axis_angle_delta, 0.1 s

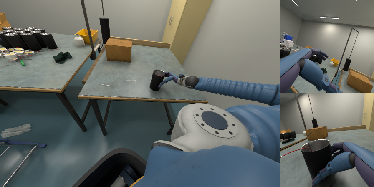R 368 -647 71, 64 52 -57, 70 -70 15, 90, tips 15 -11 141, 23 95 142, 6 92 142, -10 87 138. L 687 -11 401, 24 -92 -32, -93 -13 -33, 116, tips 15 27 139, 24 -111 142, 6 -111 142, -9 -32 71. Camera 118 -68 506, 41 -58 -70, -74 -66 12

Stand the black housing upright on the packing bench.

right position: 0.1 0.0 0.4; rotation: -0.72 0.21 -0.66 0.1; gripper: 6.9; thumb: 0.1 1.0 0.2; index: -0.1 -1.3 0.0; middle: 0.0 -0.6 -0.1; ring: 0.0 0.0 0.0
left position: -0.1 -0.6 -0.6; rotation: 0.78 -0.11 -0.61 1.6; thumb: 0.0 -0.4 0.1; index: 0.0 0.5 0.0; middle: 0.0 0.5 0.0; ring: 0.0 0.0 0.1
